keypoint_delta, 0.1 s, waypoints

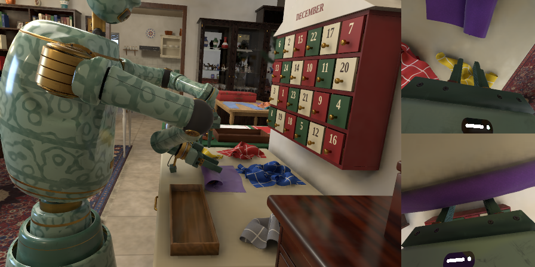R 76 330 980, 90 42 11, -12 0 99, 60. L 35 300 1162, 0 100 -1, -99 0 -10, 24. Base. Camera 1118, 1 21 98, 100 -6 0

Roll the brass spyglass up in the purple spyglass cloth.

R500503500500498500500499500 L502500501497500500497501500 B500500500
